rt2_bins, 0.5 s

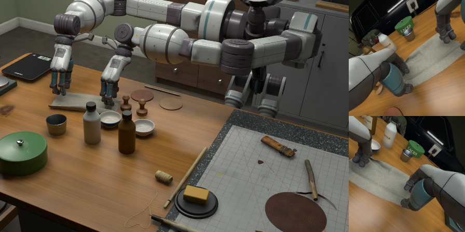R 682 -612 952, 2 1 -100, 98 20 2, 33, tips 21 32 154, 30 84 155, 6 85 155. L 639 -422 941, 1 0 -100, -99 -12 -1, 39, tips 22 -28 153, 30 -87 155, 6 -88 154. Camera 1947 360 1840, -78 -31 -54, -40 91 6

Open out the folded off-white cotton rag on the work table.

0 128 128 128 128 128 128 185 128 128 128 128 128 128 128 128 128 125 128 133 128 128 128 173 128 128 128 128 128 128 128 128 128
